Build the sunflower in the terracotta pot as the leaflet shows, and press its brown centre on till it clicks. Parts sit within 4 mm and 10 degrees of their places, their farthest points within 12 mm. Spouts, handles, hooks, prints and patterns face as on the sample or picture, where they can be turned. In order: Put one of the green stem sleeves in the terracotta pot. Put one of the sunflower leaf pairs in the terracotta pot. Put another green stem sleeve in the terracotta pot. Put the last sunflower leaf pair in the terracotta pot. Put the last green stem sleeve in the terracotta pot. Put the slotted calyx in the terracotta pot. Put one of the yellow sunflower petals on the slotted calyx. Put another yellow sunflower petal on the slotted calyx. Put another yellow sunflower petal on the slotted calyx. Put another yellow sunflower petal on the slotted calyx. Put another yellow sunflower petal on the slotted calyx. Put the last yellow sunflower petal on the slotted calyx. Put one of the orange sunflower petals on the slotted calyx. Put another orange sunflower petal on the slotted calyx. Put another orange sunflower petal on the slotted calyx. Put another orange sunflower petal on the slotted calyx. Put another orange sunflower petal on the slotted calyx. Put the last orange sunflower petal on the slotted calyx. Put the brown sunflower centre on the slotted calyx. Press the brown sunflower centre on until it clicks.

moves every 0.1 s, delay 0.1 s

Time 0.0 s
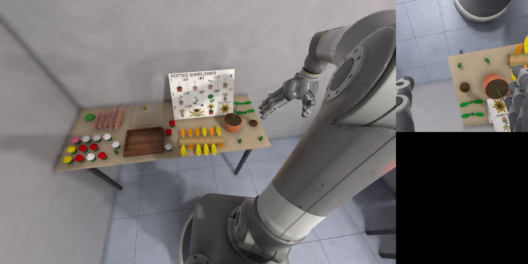C554 R596622372500600500400500509152t500408676i530590678m500590678r470590678e553524288

hold
Ri500503499r500503499
Ri500513494r500513494
Ri500520490r500520490
Ri500528483r500528483
Ri500521485r500521485
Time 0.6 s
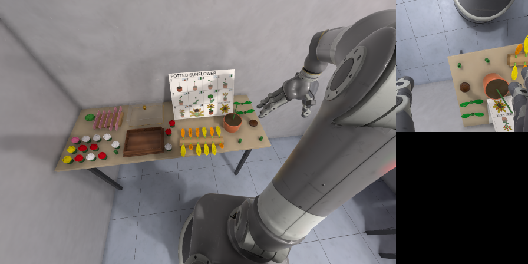C554 R596622372500600500400500509152t500408676i530606671m500590678r470606671e553524288

Ri500511491r500511491
Ri500505496r500505496
hold
Ri500505496r500505496
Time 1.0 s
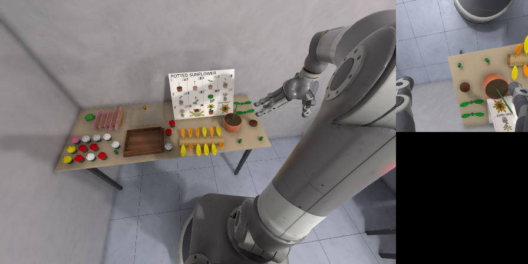C554 R596622372500600500400500509152t500407676i530618663m500590678r470618663e553524288

Ri500505496r500505496 B505500495
B518500482
B534499466
R502502503i500502498r500502498 B546498453
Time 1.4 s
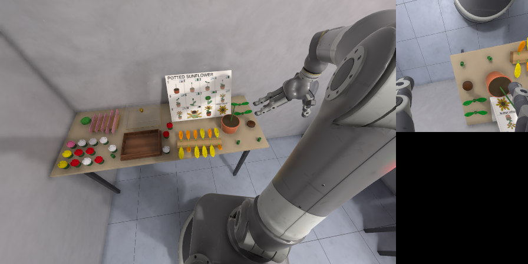C554 R596621372500600500400500509152t500407676i530623659m500590678r470623659e553524287

B550498449
B546498453
Ri500503497r500503497 B537499463
B522499478
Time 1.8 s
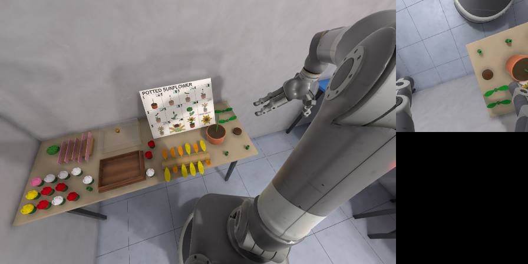C554 R596622372500600500400500509152t500407676i530622659m500590678r470622659e553524285

hold
R498498497
hold
hold
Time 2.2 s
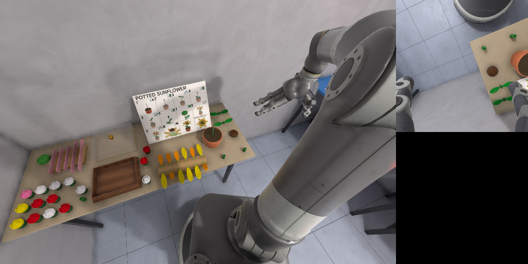C554 R596622372500600500400500509152t500407676i530622659m500590678r470622659e553524288

hold
R500500500
hold
hold
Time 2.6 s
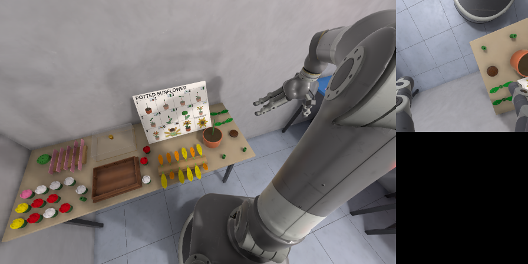C554 R596622372500600500400500509152t500407676i530622659m500590678r470622659e553524288

R495510500498499500500t500507500i500503498m500493500r500503498
R489522499495497500500t500512500m500488500
R484535499492496501500t500511500m500489500
R480542499491496501500t500509499m500490499
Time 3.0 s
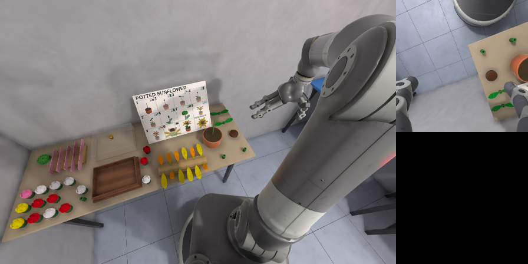C554 R593628372500600495400500506141t500416677i530624658m500580679r470624658e554525290

R479546499490495500500t500507499m500489499
R479547499489494500500t500507500m500489500
R478548499489494500500t500507500m500488500
R477548499489494500500t500507500m500488500
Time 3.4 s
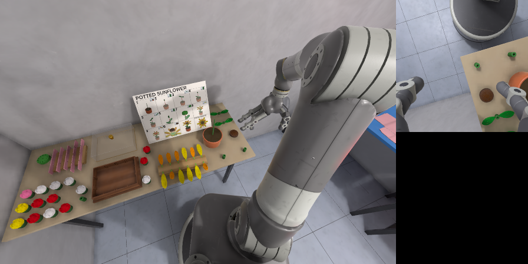C554 R585646371500598481400500500122t500424676i530625657m500569678r470625657e555530303

R477545499489494500500t500508500m500488500
R479542499490495499500t500508499m500488500
R486535499493497499500t500508499m500488500
R492524500496498500500t500509500m500488500
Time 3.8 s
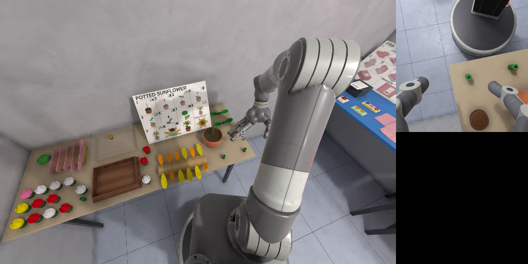C554 R574669370504593463400500490096t500434676i530625657m500553678r470625657e554540320

R498512500t500509500m500488500
Rt500510500m500488500
Rt500510500m500488500
Rt500510500m500488500
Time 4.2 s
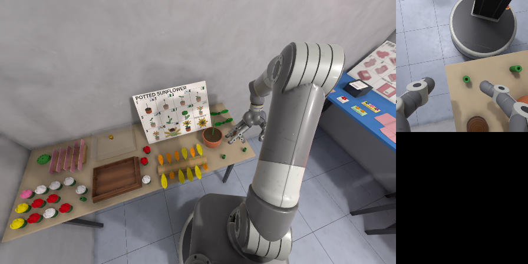C554 R573673370504592461401500489071t500444676i530625657m500538678r470625657e554544325

R500500500t500512500m500489500
Rt500512500m500495500
Rt500512500m500496500
Rt500512500
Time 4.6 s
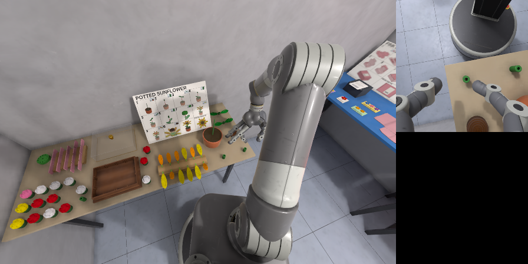C554 R573673370504592461401500489048t500456676i530625657m500527678r470625657e554544325

Rt500512500
Rt500502499m500496499
Rt500511497i500496504m500482494r500496504
R499502499t500505500i500501500m500501500r500501500
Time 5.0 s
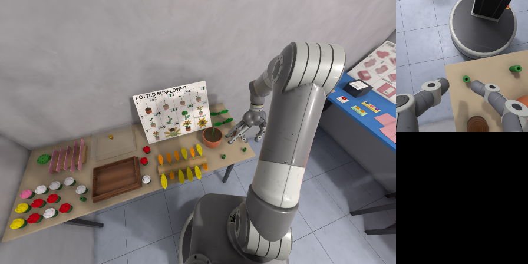C554 R573673370504592461401500489034t500466676i530625657m500524678r470625657e554544325

R498507499t500503501
R496512498t500500501i500501499r500501499
R495516497t500501500i500501499m500504501r500501499
R495518497
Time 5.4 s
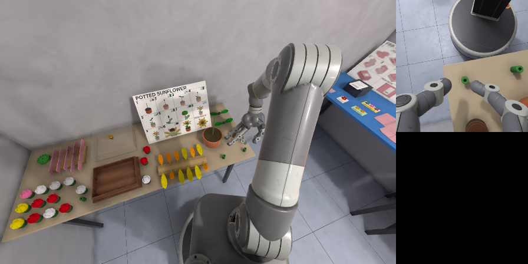C554 R572677369504592461401500489031t500471676i530624658m500525678r470624658e554545326

R495520497
R495521498t500501500
R497518499
R499514499
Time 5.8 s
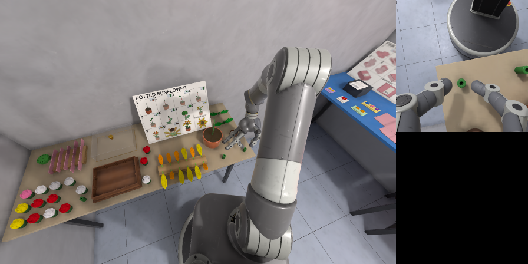C554 R570686368504592461401500489030t500472675i530623658m500525678r470623658e554548330

R500512499
R500511500
R500511501
R500509500
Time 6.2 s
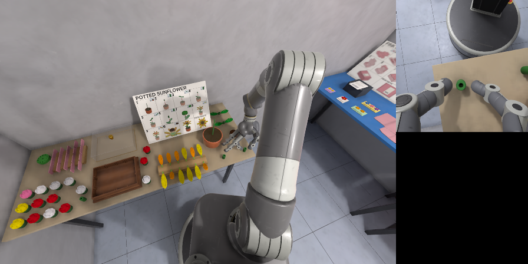C554 R570691368504592461401500489030t500472675i530623658m500525678r470623658e555551333

hold
hold
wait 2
Rt500504500m500495500
hold
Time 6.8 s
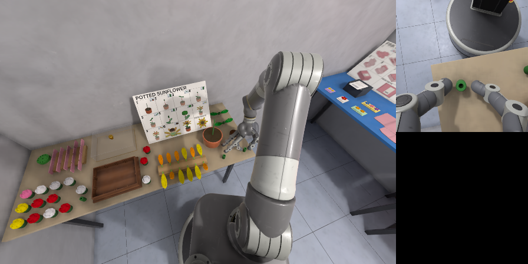C554 R570693368504592461401500489030t500472675i530623658m500525678r470623658e555552334

Rt500504500
Rt500504500m500495500
Rt500504500m500496500
Rt500504500
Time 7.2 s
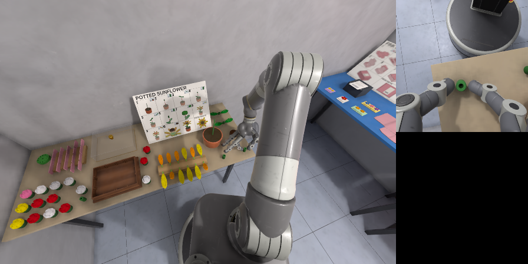C554 R570693368504592461401500489021t500476675i530623658m500520678r470623658e555552334

Rt500501500i500501499r500501499
Rt500503499i500499500m500494498r500499500
Rt500505498i500496503m500489496r500496503
Rt500506498i500493506m500488496r500493506
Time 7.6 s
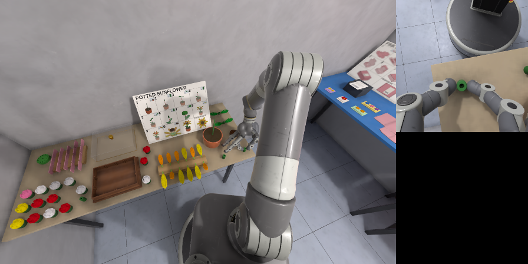C554 R570693368504592461401500489016t500479676i530623659m500518678r470623659e555552334

R500497500t500507498i500493505r500493505
R500489500i500495504r500495504e495493494
R498479496i500495503r500495503
R493469488i500494504r500494504
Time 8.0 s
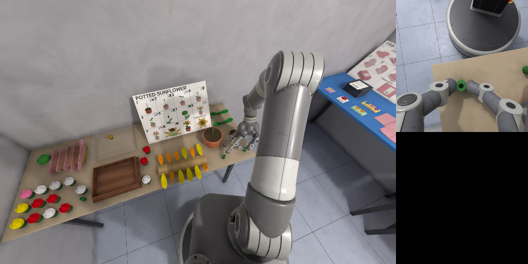C554 R570691368504592461401500489013t500480675i530612667m500516678r470612667e554551333

R488462483
R480458487i500494503r500494503
R474457495
R471457503i500496502r500496502
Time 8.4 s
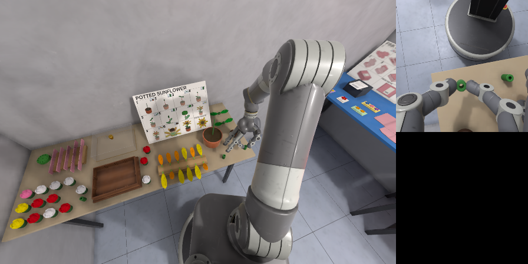C554 R566678363504592462401500489013t500480675i530607671m500516678r470607671e551540321

R470457508i500495503r500495503
R470458512
R469460516
R468463520
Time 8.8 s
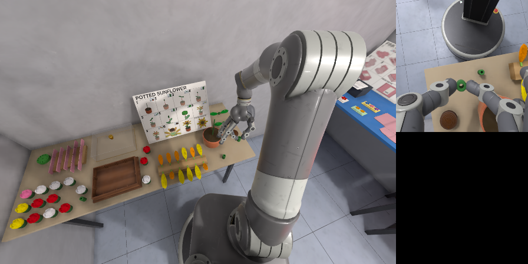C554 R552656365504592462401500489013t500480675i530600675m500516678r470600675e546534312

R468466524
R467470529
R466476533
R468484536500499500500
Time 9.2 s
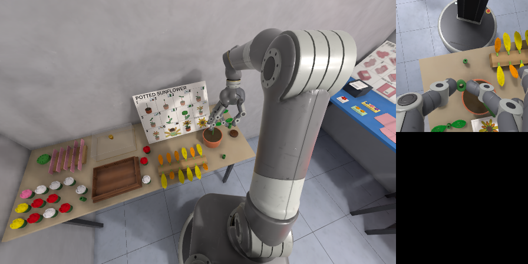C554 R540642373504592462401500489013t500480675i530598675m500516678r470598675e542534313

R471492534
R478500527
R486504518
R494503509
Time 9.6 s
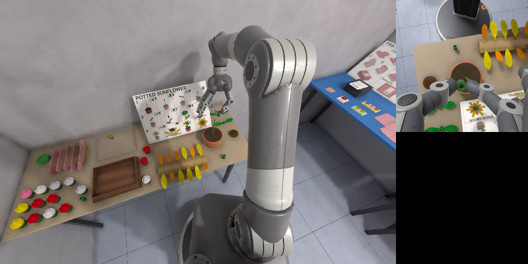C554 R526636387505592462401500488013t500480675i530598675m500516678r470598675e537541323

hold
hold
R497503491
R494506484
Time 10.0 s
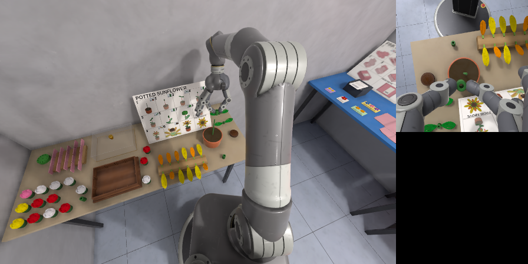C554 R524637391505592462401500488013t500480675i530598675m500516678r470598675e537543325

R494508486
R497509493
R499512498
R500516500
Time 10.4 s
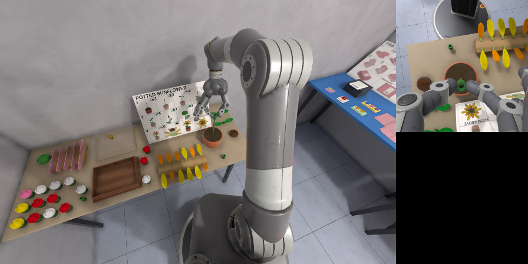C554 R522641386505592462401500488013t500480675i530598675m500516678r470598675e536541322

R501523500e496506508
R501529500
R500532500
R500532500
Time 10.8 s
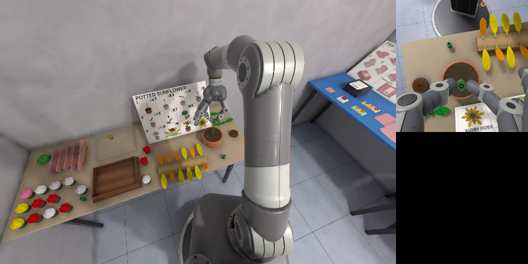C554 R522649386505592461401500488013t500480675i530598675m500516678r470598675e535543325

R500532500
R500532500
R500532500
R500529500
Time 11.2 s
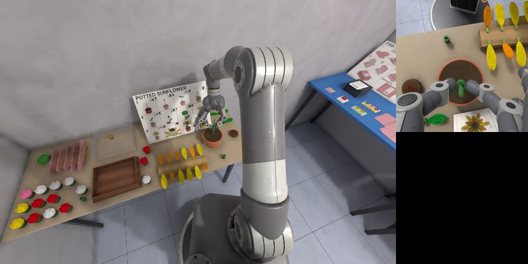C554 R522665386505592461401500488013t500480675i530598675m500516678r470598675e535548330

R500522500
R500515499
R500507500
hold
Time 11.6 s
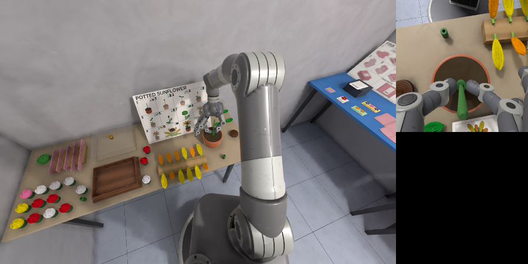C554 R522675386505592461401500488013t500480675i530598675m500516678r470598675e535553334

hold
hold
Rt500503499m500495498
Rt500501500m500499500
Rt500498500m500502500
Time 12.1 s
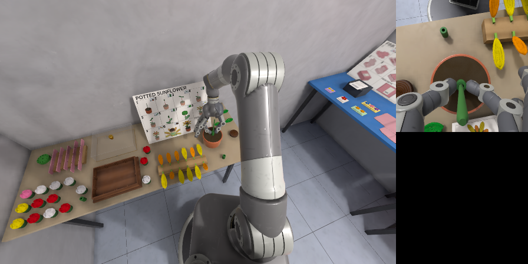C554 R522676386505592462401500488014t500480675i530598675m500516678r470598675e535553335

Rt500497500m500503500
Rt500496500m500504500
Rt500494500i500507496m500506500r500507496
Rt500496500i500515491r500515491
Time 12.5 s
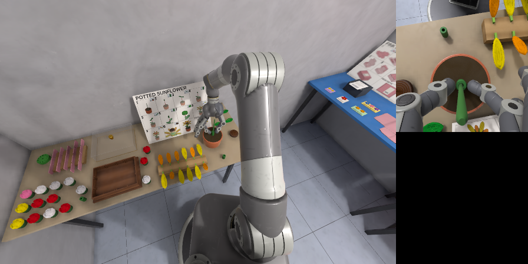C554 R522676386505592462401500488021t500476676i530598675m500520678r470598675e535553334

Ri500515490m500504500r500515490
Ri500514490r500514490
Ri500512490r500512490
R501493500i500510492r500510492
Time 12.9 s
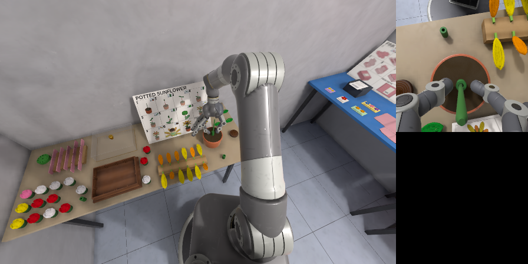C554 R522676386505592462401500488028t500473676i530614666m500524678r470614666e535553334

R501482500
R500471500i500504497r500504497
R500462500
R500457500
